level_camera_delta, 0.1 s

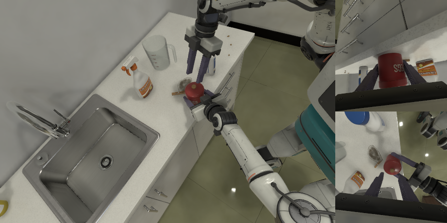R -14 558 472, -28 94 -19, 57 0 -82, 50. L -26 689 470, -36 50 79, -91 0 -41, 76. Camera 1554, -18 85 49, 98 21 0

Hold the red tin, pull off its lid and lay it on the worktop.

R500500500500500500500 L500500500500500500490
